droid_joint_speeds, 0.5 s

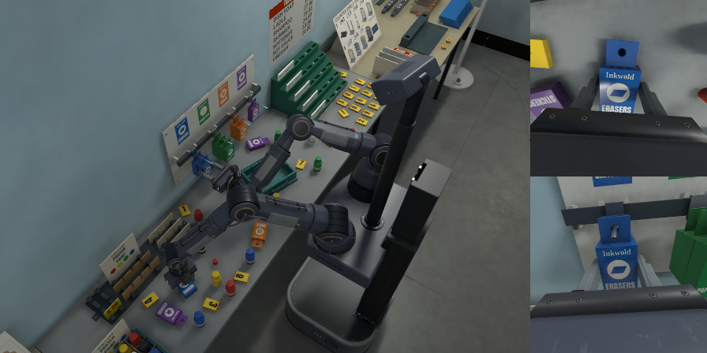R joints -31 84 22 70 32 -79 -53, 630 195 186, 100 0 0, 0 -100 1, 53. L joints 29 51 -28 68 10 50 -63, 444 583 16, 0 0 -100, -22 -98 0, 64. Torso joints 511. Base. Camera -203 1014 1533, 35 -53 -77, -83 -56 0

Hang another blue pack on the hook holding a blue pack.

[0.00, 0.02, -0.01, -0.06, -0.01, 0.04, -0.01, 0.55, 0.00, 0.00, 0.00, 0.00, 0.00, 0.00, 0.00, 0.42, 0.000, 0.000, 0.000, 0.000]
